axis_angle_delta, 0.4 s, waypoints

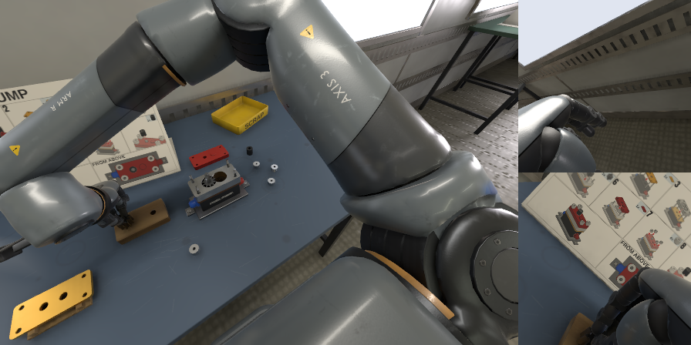R 478 122 882, 6 -3 -100, 100 0 6, 0, tips 17 38 122, 24 55 124, 6 56 124, -14 43 56. L 313 567 1011, 0 1 -100, -70 -71 -1, 96, tips 17 13 122, 29 -106 123, 6 -107 125, -18 -107 121. Base. Camera 117 -41 1285, 57 -35 -74, -52 -85 0

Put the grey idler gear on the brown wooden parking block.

right position: 0.0 0.0 -0.4; rotation: 0.12 -0.96 0.24 0.1; gripper: 0.0; thumb: 0.3 2.4 -1.0; index: -0.1 -1.2 -0.5; middle: 0.0 -1.4 -0.8; ring: 0.0 0.0 0.0
left position: 0.0 0.0 0.0
base: 0.0 0.0 0.0
